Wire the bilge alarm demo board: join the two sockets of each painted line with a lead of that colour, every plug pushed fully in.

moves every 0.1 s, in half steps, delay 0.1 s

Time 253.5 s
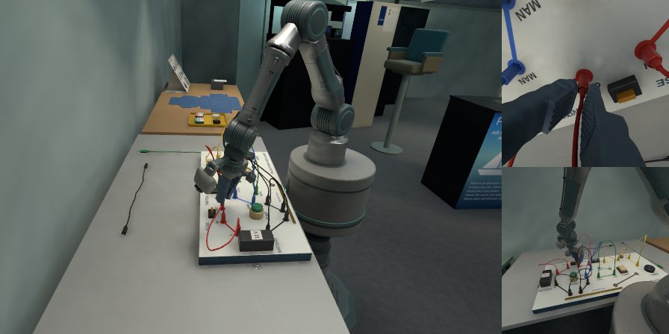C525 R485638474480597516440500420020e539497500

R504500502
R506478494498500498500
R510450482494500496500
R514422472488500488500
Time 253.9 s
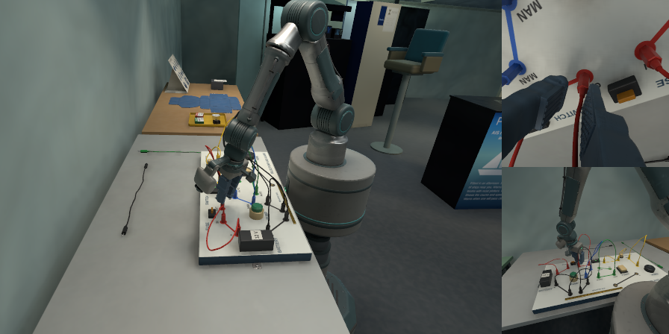C525 R485637473480597516440501420020e540497501

R522408466482500476535
R524400462478500470500
R526398460478500470500
R526396458478500470500
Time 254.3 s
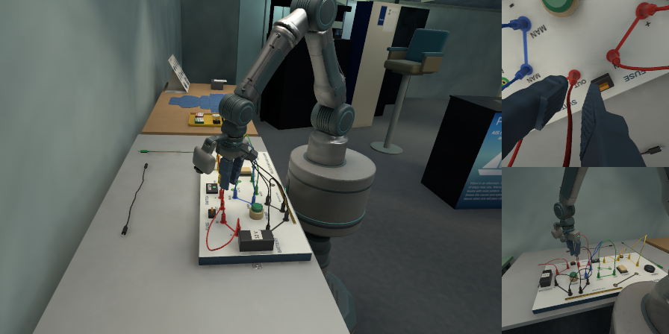C525 R489619466494600504439500420020e546490509

R524396460480500474500
R520406466488500484500
R518420474496500492500
R514440480
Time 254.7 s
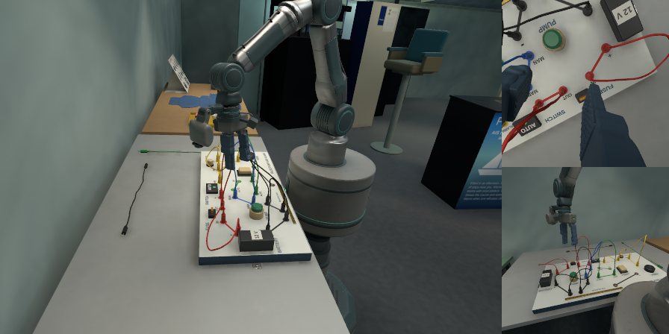C525 R493598458511599492439500420055e551486515

R508458488
R504478496
hold
hold
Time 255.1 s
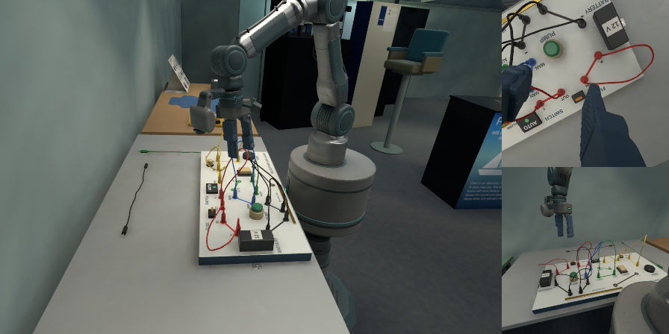C525 R495589455512599492439501420055e554485516

hold
hold
hold
hold
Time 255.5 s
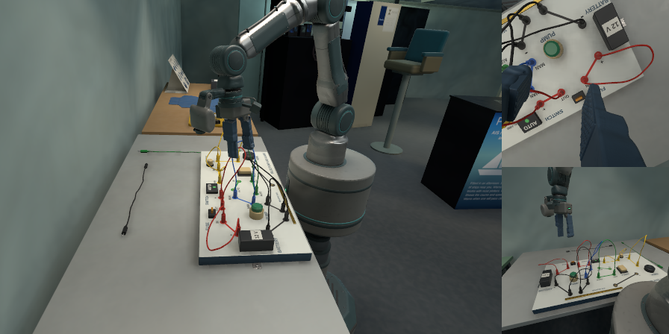C525 R495589455513599492439501420055e553485516

hold
hold
B501498500
B503492500
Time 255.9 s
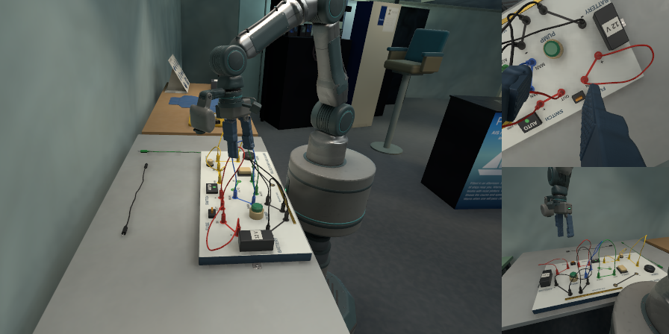C525 R495589455513599492439501420055e553485516

B507481500
B511470500
B515460500
B517451500
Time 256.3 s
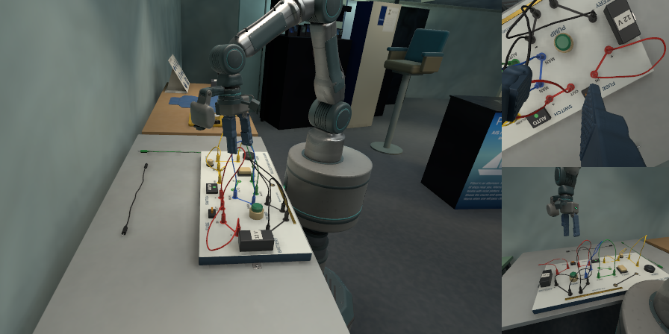C525 R494589465512599492439501421055e552485524

B520444501
B522440501
B523438500
B522438500
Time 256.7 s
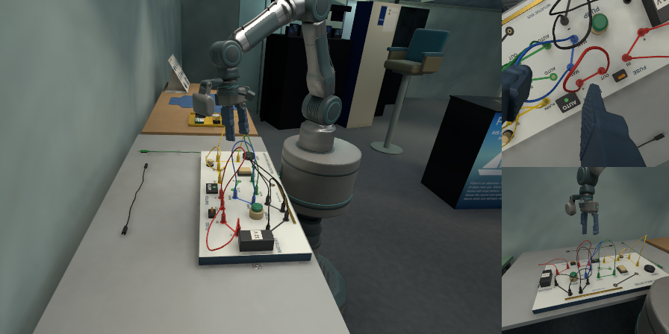C525 R490589490513599492440501420055e549485548

R504498500 B522440500
B520444500
B518450500
B515459500
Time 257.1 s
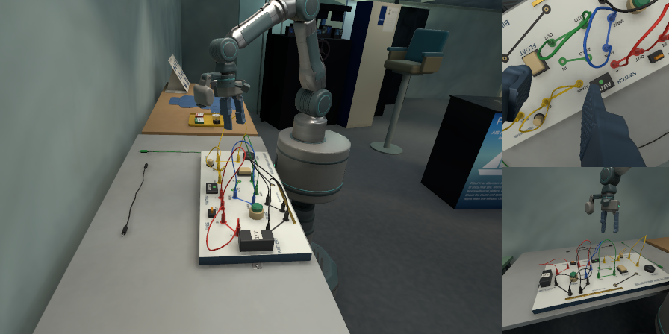C525 R487589516513599492440501420055e545485575

B512468500
B508479500
B503490500
hold
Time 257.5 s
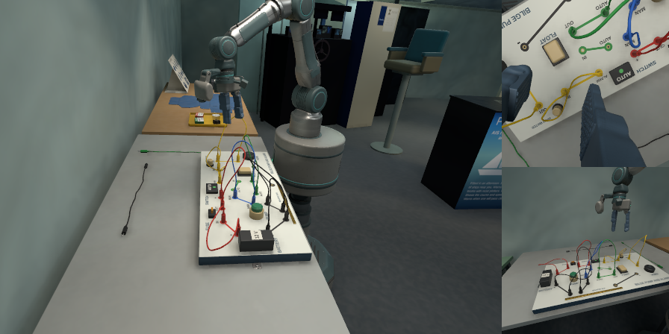C525 R485589529513599491440501420055e543485590

hold
hold
hold
hold
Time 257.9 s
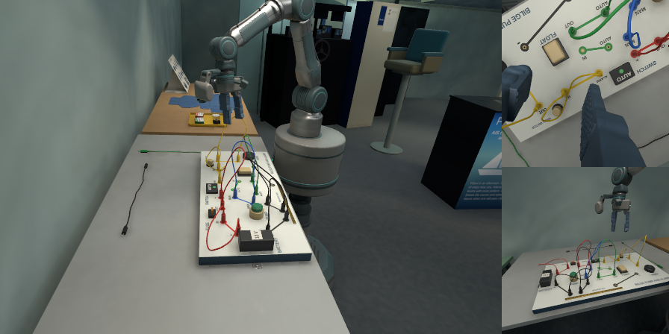C525 R485589529513599492440501420055e543485590

hold
hold
R478506510502496502500
R454514517504490504500
R434522525510474506500
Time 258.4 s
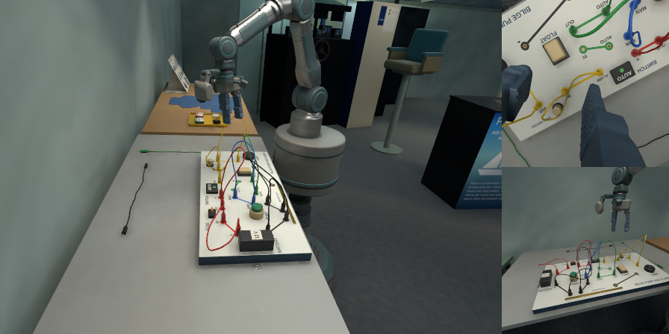C525 R484590530512599492440501420055e542485590

R428524529516456510479
R428524529518446510500
R432522527518444508500
R434520527520444506500
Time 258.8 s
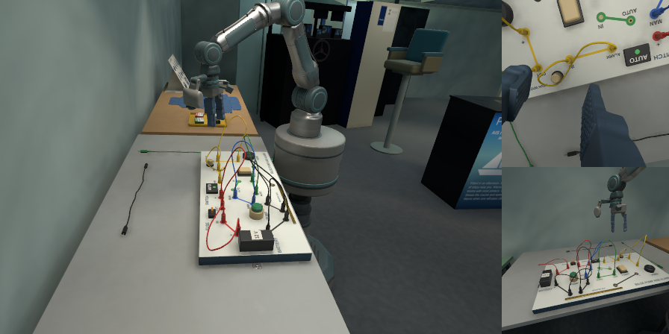C525 R468595535508600504465507407055e533491585

R436520525520444506500
R440518525522446504500
R442516523522446502500
R444516523524446500500
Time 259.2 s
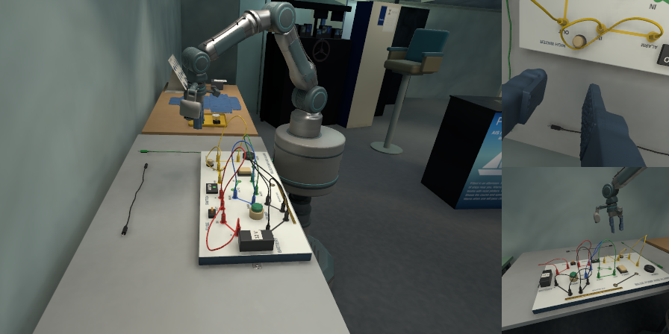C525 R454600541500598521505521402034e524498579

R444516523526448498500
R444516523526448496500
R446516521528448494500
R446514523528450494500
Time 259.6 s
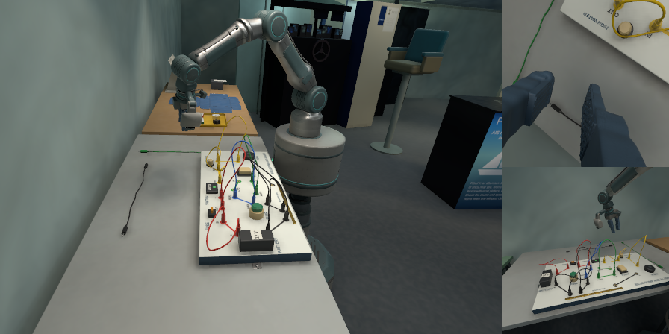C525 R441604545491593536543536417034e517505574

R446514521530452492500
R446516523532452490500
R446518521534452488500
R448520521534454486500
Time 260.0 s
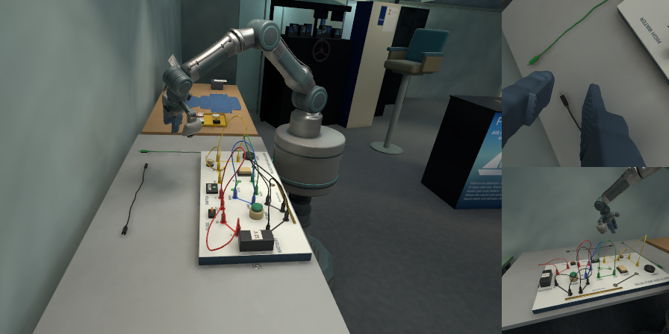C525 R429608550481584551572547448034e511514569

R448524521534458484500
R450528519536458482500
R452530519538460480500
R456534517538462480500
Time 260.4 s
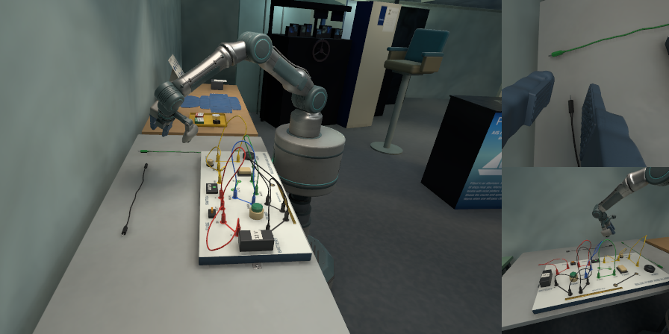C525 R417614554473573563589544487034e504525565

R456540519540462480500
R460544518540464478500
R464550516542466477500
R466556514542468475500
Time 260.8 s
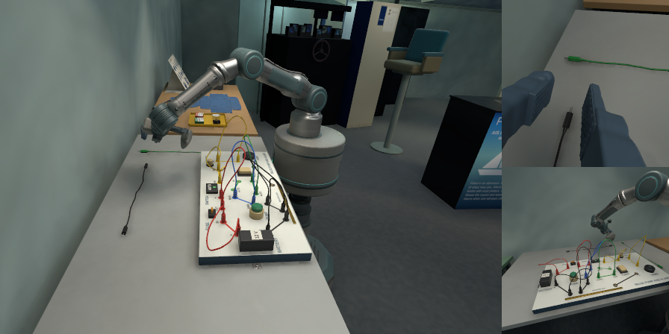C525 R407623558465558573593527523034e498540560

R470560512542470475500
R476562512540472476500
R482560510534476478500
R488554506520486488500
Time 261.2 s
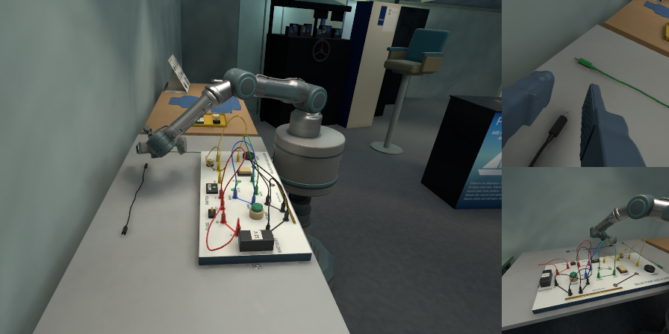C525 R400636560458542580588497548034e494559557

R494544504
R500524502
R502506502500500500500
hold
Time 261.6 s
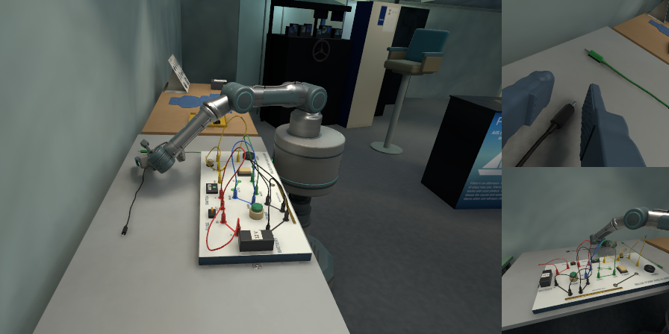C525 R398646561455537581584488552034e492570556

hold
R502502502498500502494
R502508500
R502512500500498500500
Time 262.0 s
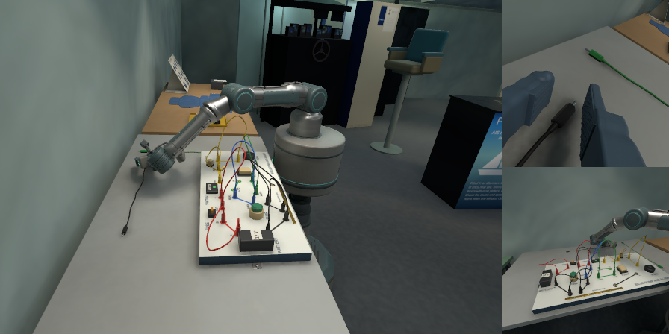C525 R398646561455537581584488552034e492570556

R502512500
R502508502
R502502502
R502500502
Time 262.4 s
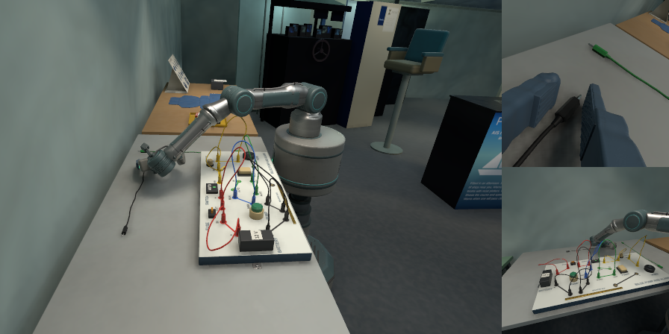C525 R398649561454537581584488553028e492573556

R504502502
R504502502
R502502502500500500489
R500500500
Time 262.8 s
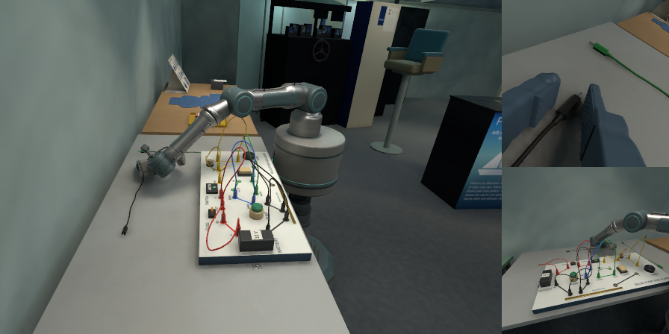C525 R398650561454537581584488553028e492574556

R498502500500500500485
R498502498
R500502500
hold
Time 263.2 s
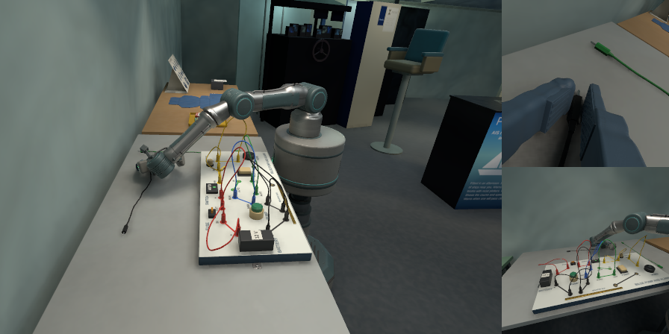C525 R397651560454537581584488553013e492576556

R502502502498500500495
hold
hold
R504502502500500500500
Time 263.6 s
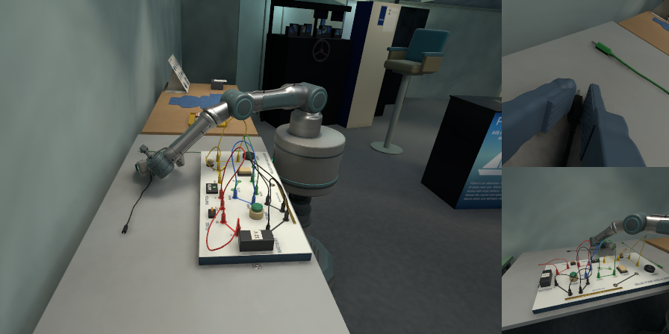C525 R397651560454537581584488553012e492576556

hold
hold
R506470506498500498500
R508436510496498496500
R512400520490496490500
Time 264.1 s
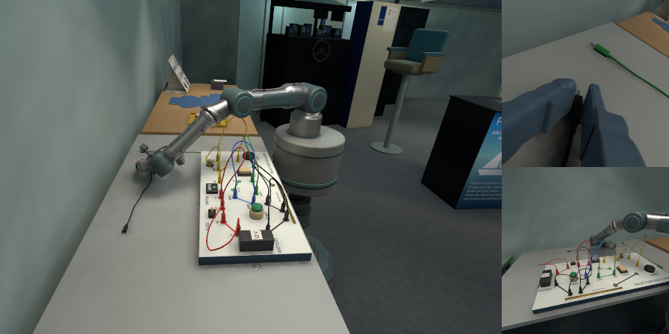C525 R397647561454538580584488553012e492574556

R520390530486496484500
R527392544484496482500
R535404558484496480500
R541422576484494478500
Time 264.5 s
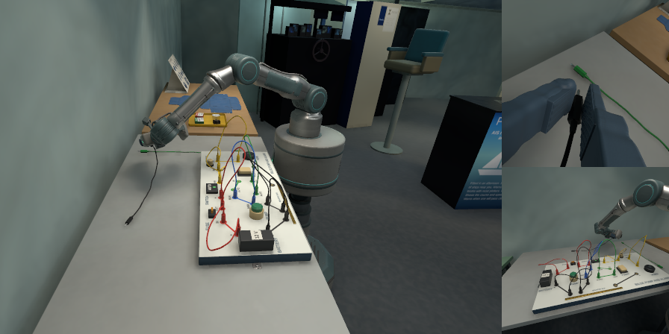C525 R401626568456551574580484558012e495543562

R549440589482494478500
R555462599480494476500
R557480603480492476500
R559492605482492476500
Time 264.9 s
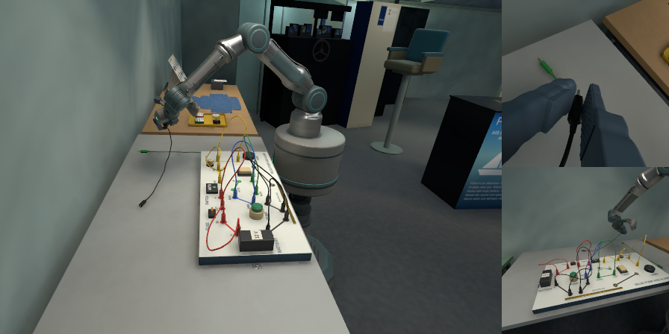C525 R412615587462567564573480565012e503516578

R561498605482492474500
R565500601480492474500
R573500595478492474500
R589498575478492474500
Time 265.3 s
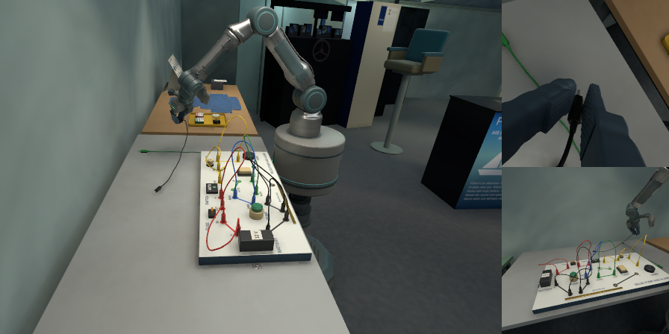C525 R425616608471582550564477573012e511501595

R605496549480492474500
R612490507480492474500
R612480469480492472500
R605464445482492472500
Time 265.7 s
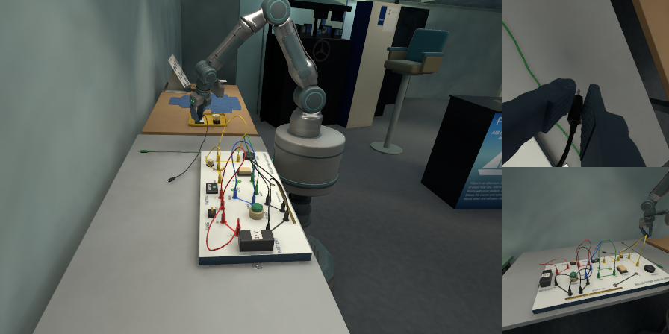C525 R447614615484592535555478581012e524491606

R595450433482492474500
R585438429482494476500
R581428431482494478500
R581426433482494478500
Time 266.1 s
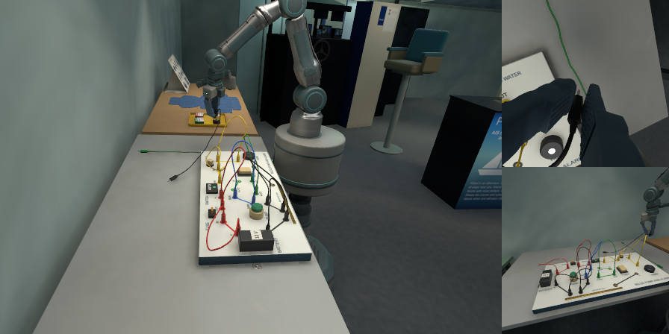C525 R466603601499597523547480586012e538484607

R583430431482492476500
R585440427482492476500
R589454423482492476500
R595476421482494476500
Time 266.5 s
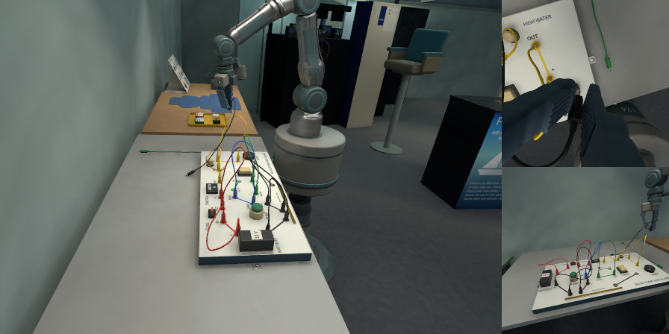C525 R483590586513599511539485591012e551480608

R597498421482494476500
R591528425482492478500
R581556431484494480500
R565580445486496482500
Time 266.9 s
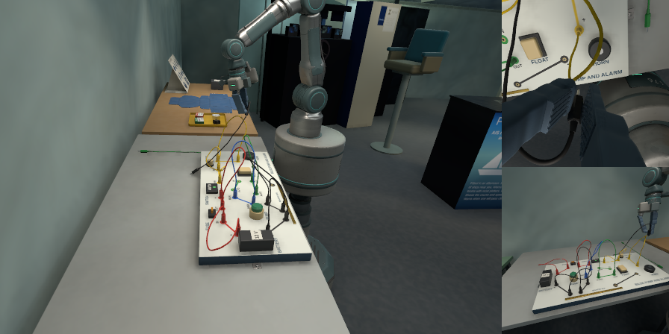C525 R502593570527596500532491594012e556479607

R551598457488496486500
R534610472492496490500
R522614482494498492500
R512616490
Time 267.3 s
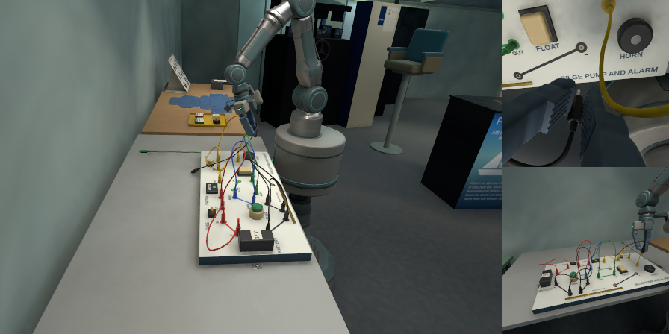C525 R511614562537593494529494596012e545483599

R508612496
R506592498
R504568500
R502538502
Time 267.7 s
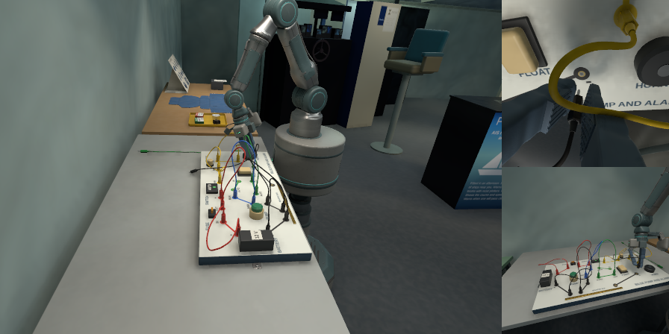C525 R513637560538592493529495596012e528492589

R502514502
hold
hold
hold
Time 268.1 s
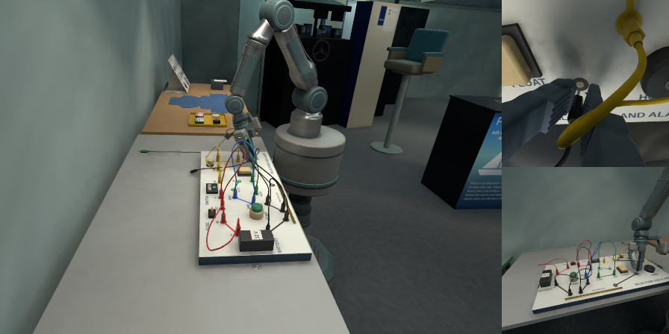C525 R513640561538592493529495596012e524495587

hold
hold
R502498502
R502500502498500492500
R502502502498500484500
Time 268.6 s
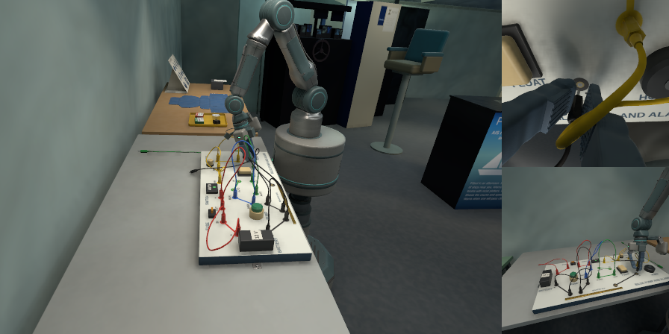C525 R513640561538592493529495596012e524495587

R502502502496500480500
R502502502496500480500
R504502502
R502504502500500496500
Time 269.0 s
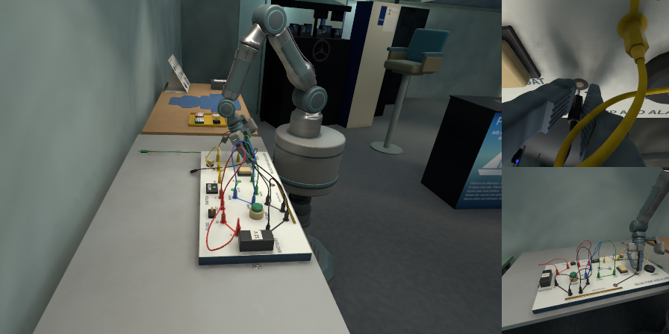C525 R512641561551586491528493596012e518499586

R504504502
R502504502
R502502502
R500502500
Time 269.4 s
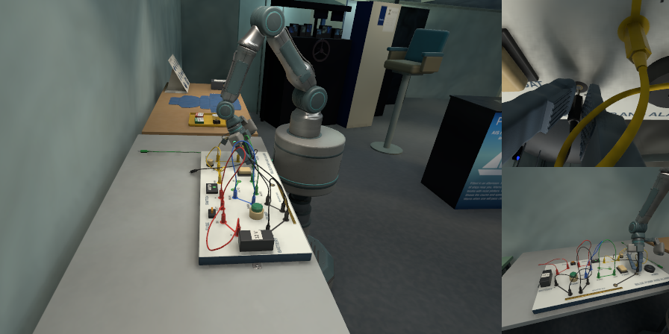C525 R513642561551585491528493596012e516501585

R502502500
hold
R502498500500500500500
hold
R502498502
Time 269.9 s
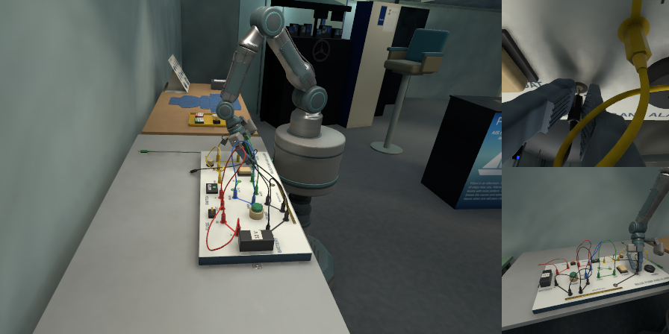C525 R513642561552585491528493596012e516501585

hold
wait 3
R502496502
R502494502500500502500
R502494500500500512500
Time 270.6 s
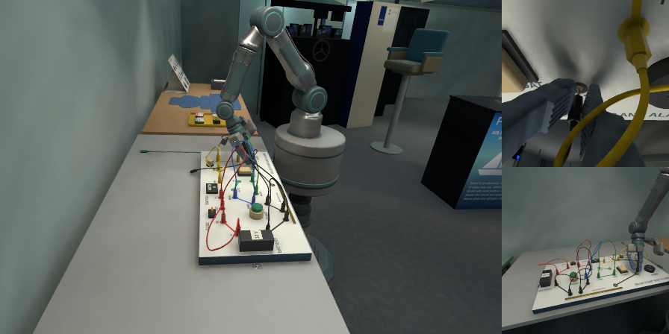C525 R513642561552585491528493596012e516501585

R500494500500500524500
R502496500502500522500
R502500502
R500504502
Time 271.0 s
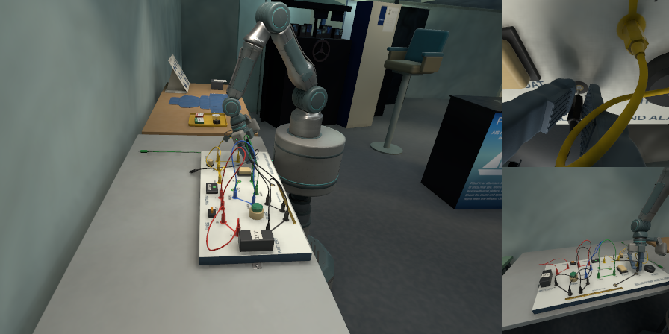C525 R513642561541591492529496596012e522497586

R500504502
hold
hold
R504504502
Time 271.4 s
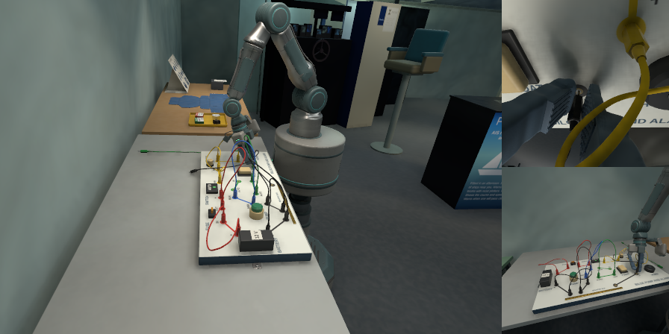C525 R512643561540591492529495596012e521497586

R504508502
hold
R502502502500500500510
R502500502500500500506
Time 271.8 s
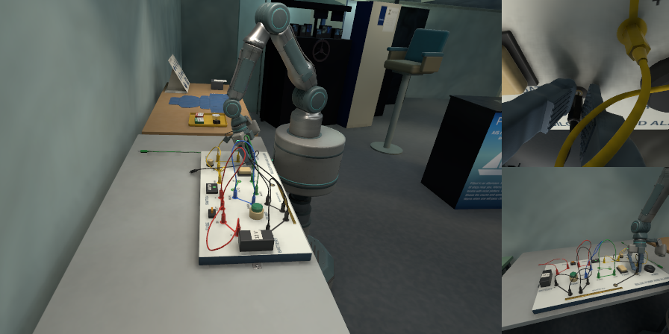C525 R512644561540591492529496596012e520498585

hold
hold
R504494500500500502500
R512478500500500508500
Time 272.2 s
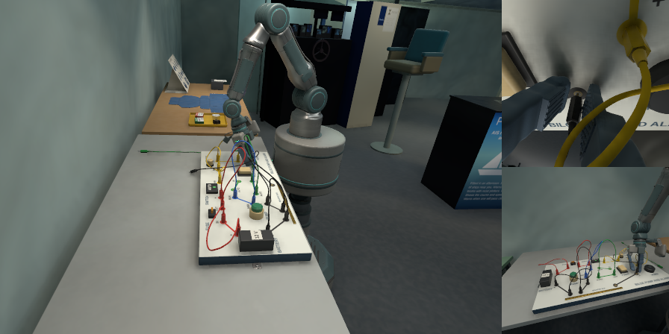C525 R512644561540591492529496596018e520498585

R518462500500500516500
R518454498500500518500
R514460496500500516500
R506478494502500512500
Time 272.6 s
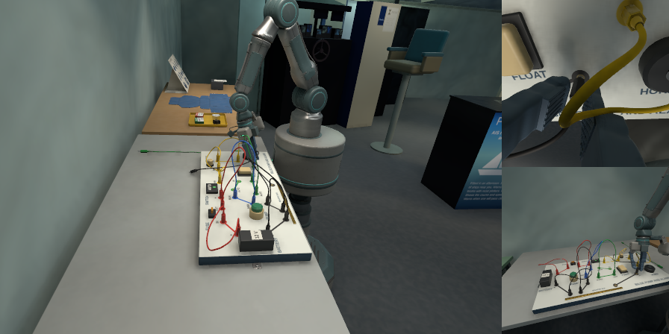C525 R515638560532594492529498596018e530491588

R500496494502500508500
R498502496500498504500
hold
hold
